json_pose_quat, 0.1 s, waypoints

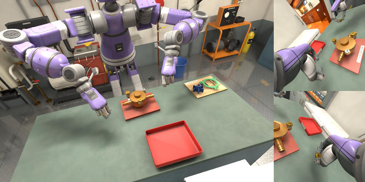R 494 -178 120, -1 0 -100, 88 48 -1, 15, tips 17 31 124, 25 61 125, 7 61 125, -10 43 56. L 437 159 143, 0 0 -100, -84 54 0, 16, tips 17 -25 106, 17 -68 108, 6 -44 75, -10 -40 66. Base. Camera 952 -94 607, -74 14 -66, 28 95 -12
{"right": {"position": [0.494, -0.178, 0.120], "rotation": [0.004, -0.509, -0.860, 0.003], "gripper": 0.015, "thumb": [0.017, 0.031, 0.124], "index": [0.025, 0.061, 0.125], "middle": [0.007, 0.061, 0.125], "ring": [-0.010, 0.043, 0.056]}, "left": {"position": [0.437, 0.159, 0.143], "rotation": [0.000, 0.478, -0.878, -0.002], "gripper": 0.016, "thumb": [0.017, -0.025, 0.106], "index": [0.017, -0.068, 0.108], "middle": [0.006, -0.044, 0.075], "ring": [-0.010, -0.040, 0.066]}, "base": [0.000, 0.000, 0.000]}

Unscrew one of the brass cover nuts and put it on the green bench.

{"right": {"position": [0.497, -0.182, 0.050], "rotation": [0.002, -0.480, -0.877, 0.000], "gripper": 0.000, "thumb": [0.018, 0.051, 0.117], "index": [0.022, 0.050, 0.121], "middle": [0.007, 0.053, 0.121], "ring": [-0.010, 0.042, 0.056]}, "left": {"position": [0.425, 0.132, 0.142], "rotation": [0.000, 0.577, -0.817, -0.002], "gripper": 0.017, "middle": [0.007, -0.044, 0.074], "ring": [-0.010, -0.040, 0.067]}, "base": [0.000, 0.000, -0.001]}
